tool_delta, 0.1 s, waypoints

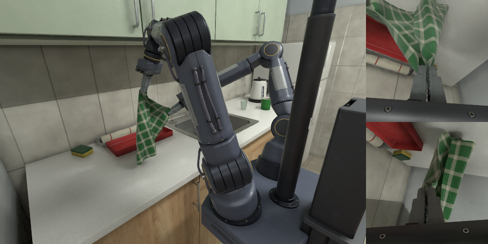R -72 265 837, -83 50 -24, 43 31 -85, 2. L -166 131 736, -37 92 10, -39 -6 -92, 2. Base. Camera 480, -1 36 93, 100 4 0

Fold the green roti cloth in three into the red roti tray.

R490485484503520491498 L490505504504493543499 B501500500
